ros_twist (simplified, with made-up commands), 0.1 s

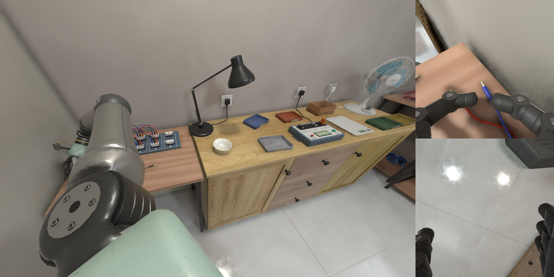R 322 -410 -5, 0 0 -100, 0 100 0, 126, tips 0 -75 145, 23 74 147, 0 74 147, -23 74 147. L -58 780 35, -70 -38 -60, -37 92 -14, 15, tips 0 17 129, 23 -102 130, 0 -15 130, -23 -103 129. Base. Head 45 38. Camera 113 62 551, 56 56 -62, 71 -71 0

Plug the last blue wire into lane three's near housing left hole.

right_twist: {linear: {x: 0.000, y: 0.000, z: 0.000}, angular: {x: 0.00, y: 0.00, z: 0.00}}
right_gripper: {position: 0.126}
right_thumb: {thumb_x: 0.000, thumb_y: 0.000, thumb_z: 0.000}
right_index: {index_x: 0.000, index_y: 0.000, index_z: 0.000}
right_middle: {middle_x: 0.000, middle_y: 0.000, middle_z: 0.000}
right_ring: {ring_x: 0.000, ring_y: 0.000, ring_z: 0.000}
left_twist: {linear: {x: -0.040, y: -0.014, z: -0.074}, angular: {x: 0.00, y: -0.11, z: 0.00}}
left_gripper: {position: 0.015}
left_thumb: {thumb_x: 0.000, thumb_y: 0.000, thumb_z: 0.000}
left_index: {index_x: 0.000, index_y: 0.000, index_z: 0.000}
left_middle: {middle_x: 0.000, middle_y: 0.000, middle_z: 0.000}
left_ring: {ring_x: 0.000, ring_y: 0.000, ring_z: 0.000}
cmd_vel: {linear: {x: 0.000, y: 0.000}, angular: {z: 0.00}}
head: {pan: 0.00, tilt: 0.00}
